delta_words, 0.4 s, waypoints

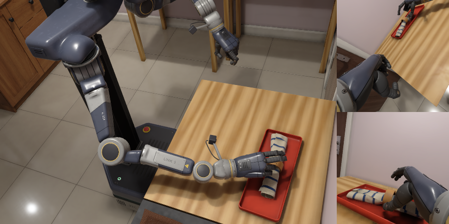R 192 953 610, 74 58 34, 67 -68 -30, 79, tips 13 -6 123, 24 89 125, 6 88 125, -10 40 65, -22 39 58. L 97 895 1060, 0 100 0, -65 0 76, 30, tips 16 -16 107, 16 -79 108, 6 -43 74, -10 -40 66, -21 -39 59. Base. Camera 1027, -12 73 67, 99 16 0

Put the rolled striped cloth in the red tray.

R left 48 up 54 away 7 tipaway 0 close 11t502511501i500500500m500500500r500500500l501500501 L right 0 open 1t500500500i500500500m500500500r500500500l500500500 B500500500
